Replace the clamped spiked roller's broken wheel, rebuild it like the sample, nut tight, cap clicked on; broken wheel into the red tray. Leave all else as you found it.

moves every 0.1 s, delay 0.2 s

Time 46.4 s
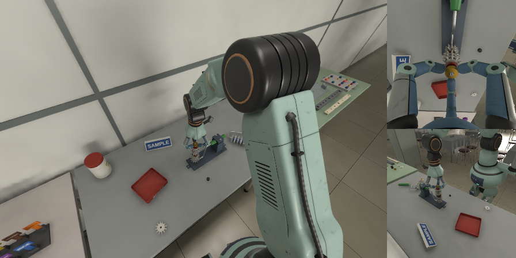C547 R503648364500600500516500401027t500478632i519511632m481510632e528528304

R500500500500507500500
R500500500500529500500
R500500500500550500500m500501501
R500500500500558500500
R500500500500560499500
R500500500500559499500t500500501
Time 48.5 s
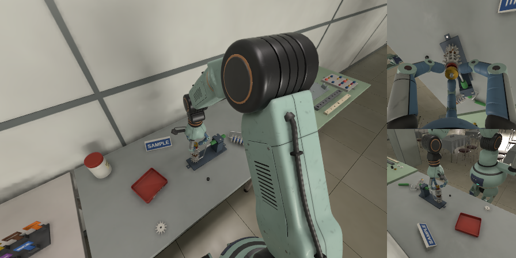C547 R503649364500600500541500591030t500477633i520512632m480512633e528528304

R500500500500560500500
R500500500500558500500
R500500500500558500500
R500501500500560499500t500505500i496498501m504497500
R500501500500559499500
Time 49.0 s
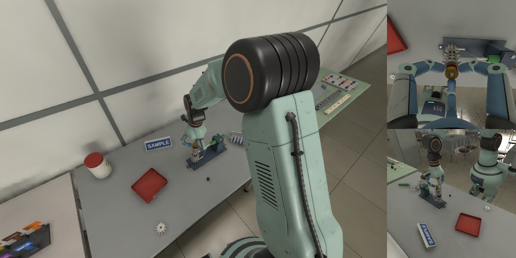C547 R503649364500600500600500504030t500477633i520512632m480512633e528528304

R500500500500553500500t500505500i496497500m505497500
R500500500500531500500t500499500i500499500m502499500
R500500500t500501498i496498497m504498497
Rt500505496i492496495m507496495
Rt500508495i489494493m510494493
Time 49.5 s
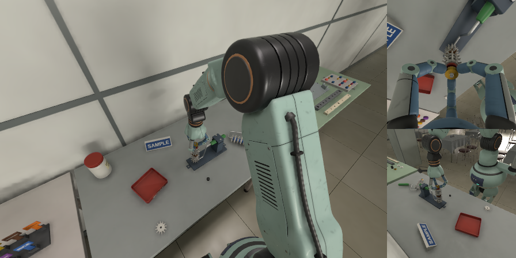C547 R503649364500600500563500422023t500481634i517510633m484510634e528528304

Rt500507496
hold
R500499500500493500500
R500499500500471500500
R500499500500451500500
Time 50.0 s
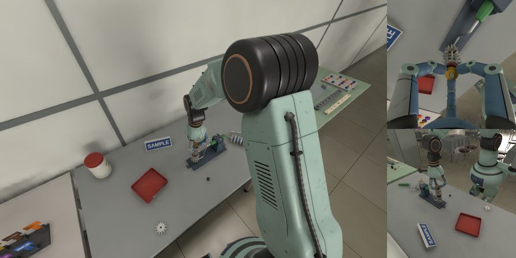C547 R503649364500600500562500422020t500482632i516509632m485509632e528528304

R500499500500442500500
R500499500500440501500
R500499500500441501500
R500498500500441500500
R500498500500441500500
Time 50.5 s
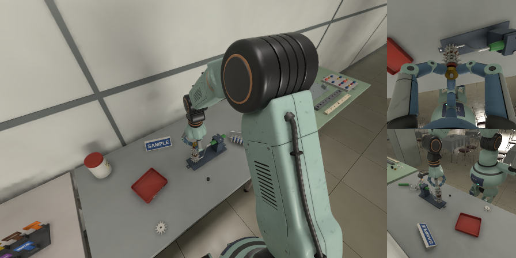C547 R503649364500600500600500495020t500482632i515510632m484508632e528528304

R500499500500440500500
R500499500500441500500
R500498500499440500500
R500498500499440500500
R500498500500440501500
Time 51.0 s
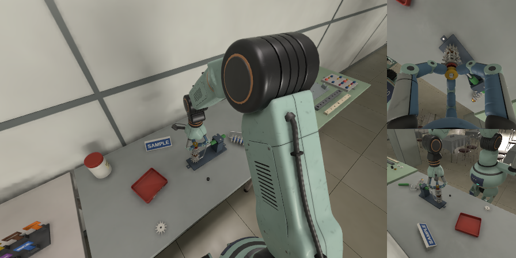C547 R503649364500600501550499587020t500482632i515510632m484508632e528528304

R500498499500440501500
R500498499500441500500i492493494
R500499500500442500500
R500500500500440500500
R500500500500441500500
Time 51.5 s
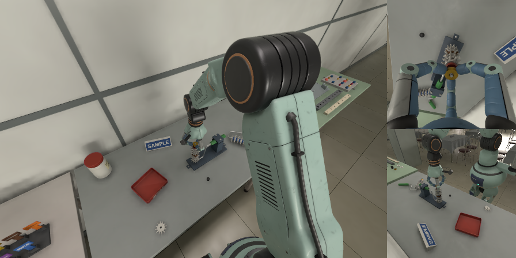C547 R503648364500600501444499583020t500482632i515509632m484508632e528528304

R500500500500440500500
R500500500500441500500
R500499500500440500500
R500499500500441500500
R500500500500440500500
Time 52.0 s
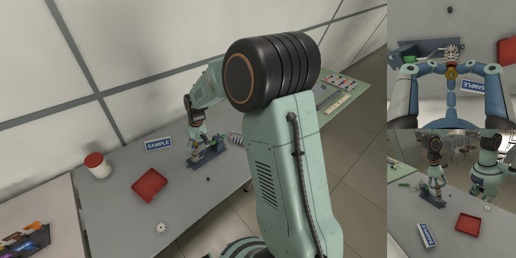C547 R503648364500600501401500486020t500482632i516509632m485508632e528528304

R500500500500441500500
R500499500500441500500
R500499500500442500500
R500500500500448500500
R500500500500470500500
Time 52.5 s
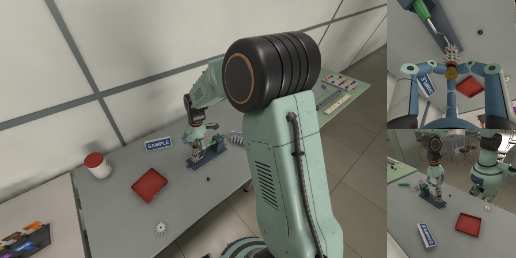C547 R503648364500600500468500405020t500482632i516509632m485508632e528528303

hold
hold
R500498500
R500494500
R500488500
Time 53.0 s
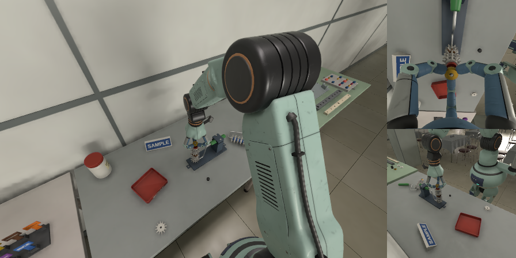C547 R503648364500600500517500401020t500482632i516509632m485508632e528528303

R500484499500501500500
R499484496500509500500
R498488490500519500500
R496498473499528500500
R494509457500534500500
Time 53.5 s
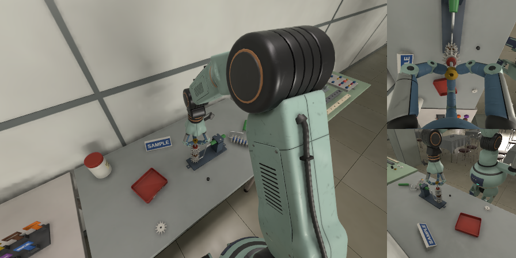C547 R503642363500600501511501401020t500482632i516509632m485508632e529525300

R493525452500536499500
R494539458500536500500
R496549468499536500500
R497555476499536500500
R498556484500534500500
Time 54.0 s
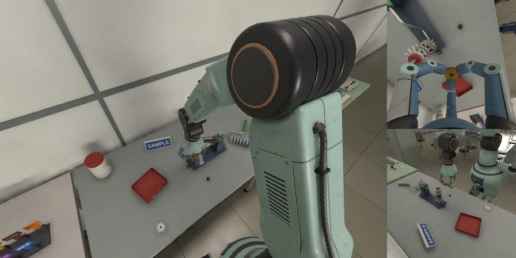C547 R500651343500600501452501412020t500482632i516509632m485508632e527522294

R499552491500530500500
R499542496500525500500
R500534498500519500500
R500524499501510500500
R500518500
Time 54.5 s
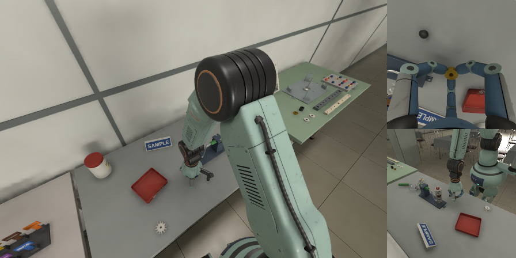C547 R499679335500600500411500454020t500482632i516509632m485508632e517536308

R500512500
R500507500t500504498i494496496m507497496
Rt500501500i498498499m503499499
Rt500499500i501500500m499500500
Rt500497500i502501500m497502500
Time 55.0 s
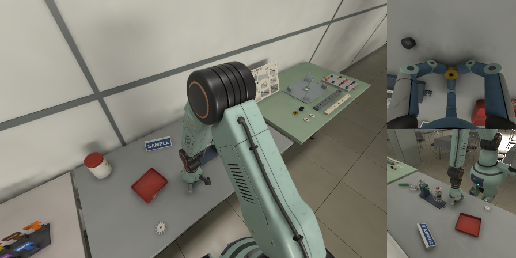C547 R499688335500600500408500462020t500482632i516509632m485508632e514543313

R500501500t500495500i504502500m496502500
Rt500492501i507504500m493505500
Rt500495500i506504500m495504500
Rt500496500i505504500m495503500
Rm498501500
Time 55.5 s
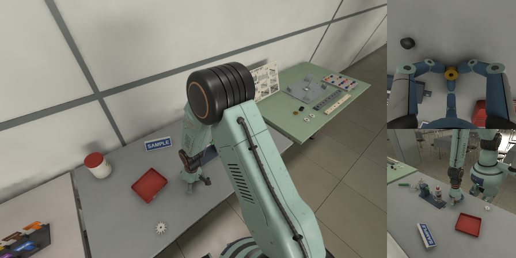C547 R499688335500600500408500461030t500476632i520511632m480511632e514543313

Rt500499500i502502500
Rt500501501m500500501
Rt500501500i501500501
Rt500502500i501500500
Rt500504498i495497498m504497498
Rt500507497i491495496m508495496
Rt500499501i499499501m499501501
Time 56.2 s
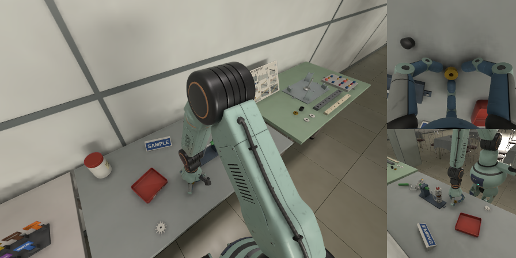C547 R499688335500600500408500461038t500474632i525515632m477513632e514543313

Rt500496502m497502502
R500498500
R500494500
R500489500
R500482500
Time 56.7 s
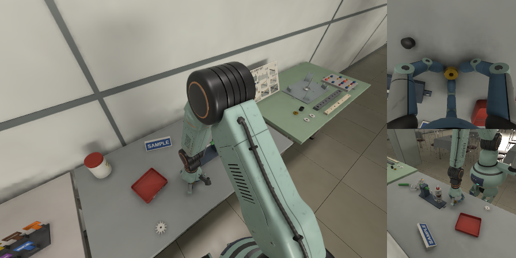C547 R499688335500600500408500461036t500473633i523513633m478513632e514543313

R501473501500503500500
R501463504500509500500
R501454509500514500500t500501500i499500500
R502448517500517500500
R503445525500519500500
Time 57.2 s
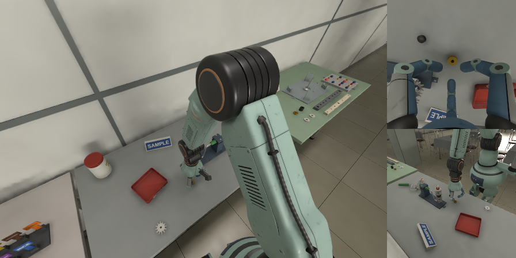C547 R499673336500600501405500470037t500473633i523513633m478513633e518534306

R505447532499519500500
R506453538499519500500
R506459543500519500500
R505470541500518500500
R504488529500516499500
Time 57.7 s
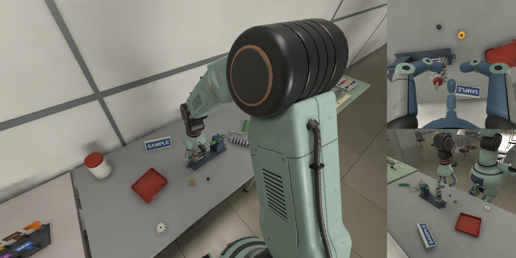C547 R502645352499600500400499504036t500474633i522513633m478513633e528523296

R502502517500513499500
R501508508500510500500
R500512503501506500500
R500516501
R500519500
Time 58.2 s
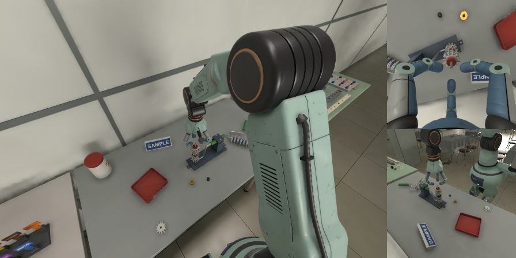C547 R503642364500600500404500529036t500474633i522513633m478513633e529525301

R500519500500500500500
R500516499
R500509500
R500504500t500505500i496497500m504498500
hold
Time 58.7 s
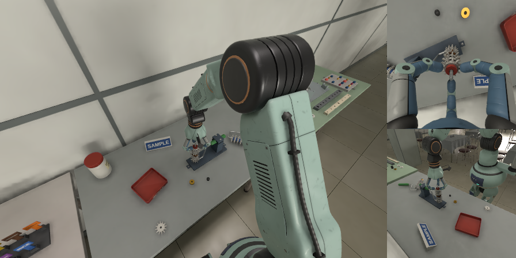C547 R503651364500600500405500530036t500474633i522513633m478513633e528529305

Ri496497500m504498500
Rt500504500i495497500m504497500
Ri495498500m504497500
Rt500503500i495498500m504497500
Rt500504500i499500500m505498500
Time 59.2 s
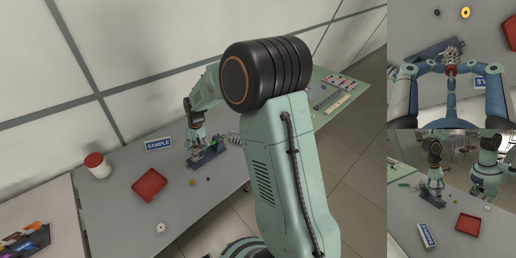C547 R503652364500600500405500530023t500480633i517509633m483510633e527529305

Rt500499499m502499500
Rt500501498i496497497m503499498
Rt500503497i493495495m505497496
Ri494497497m504498497
hold
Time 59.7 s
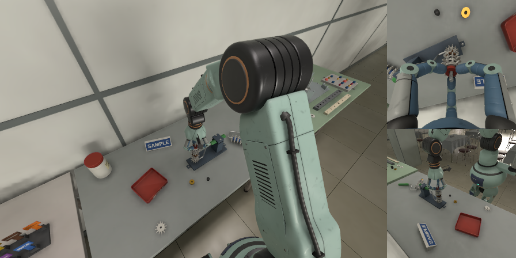C547 R503652364500600500405500530019t500481632i515508633m486508633e527529305

hold
Rt500502499
hold
R500501500
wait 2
R500498500m504498497
R500495500
R500491500
R500486500t500503498i495497496m504497497
R500482500
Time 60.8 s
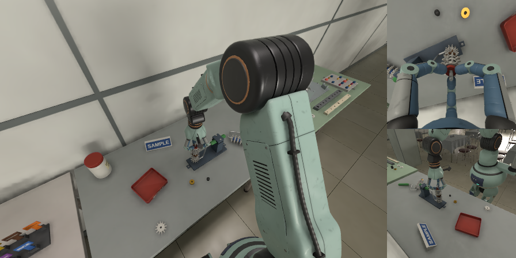C547 R503651364500600500405500530017t500482632i514508633m486508632e528529305

R500481500
R497484500
R490490501
R471500502
R454510502
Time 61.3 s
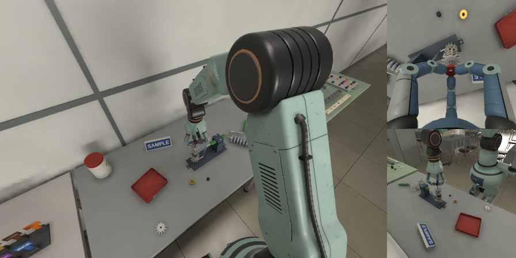C547 R503642364500600500405500530017t500482632i514508632m486508632e529525301

R449525502
R455538502
R465550501t500505498i494496496m505496497
R476555501t500505497i493495495m506496496
R485558501t500506497
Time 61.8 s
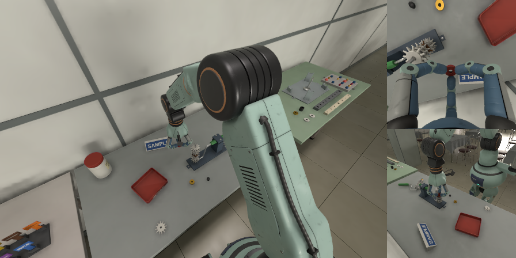C547 R481651365501600500405501530017t500482632i514508632m486508632e517535307

R493553501
R499544500
R501535500
R501525500
R500520499t500504498i495497497m504497498
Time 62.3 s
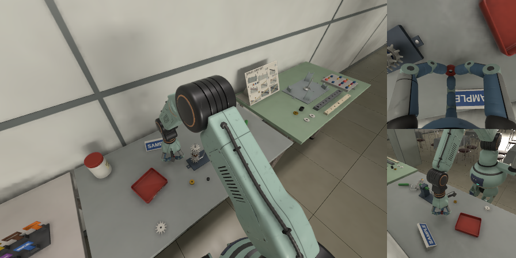C547 R474679365500600500405500530017t500482633i514508632m486507632e507553317

R500513500
R500507500t500503498i497497498m503498498
Rt500501500i498500500m502499500
Rt500499500i500502500m500501500
Rt500496501i502503501m498502501
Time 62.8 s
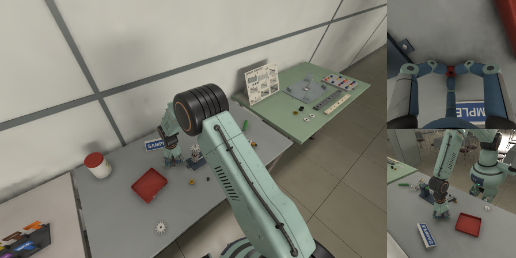C547 R474687365500600501405500530018t500482632i514507632m485507631e505558320

Rt500494500i504504500m496503500
R500502500t500491501i509506500m493504500
Rt500491501i510506501m492505501
Ri509505501m493505501
Rt500495502i506504502m495504502
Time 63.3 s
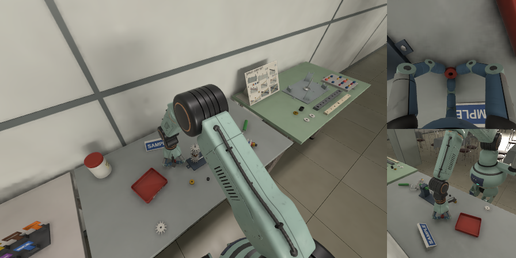C547 R474688365500600500405500530027t500477631i517510631m481510631e505559320

Ri502502502m498502502
Rt500499501i499500501m500500501
Rt500500501i498499501m501499501
Rt500503500i499499500m501499500
Rt500506498i496498498m504497498
Rt500508498i494496497m507496497
Rt500506498i494496497m507496497
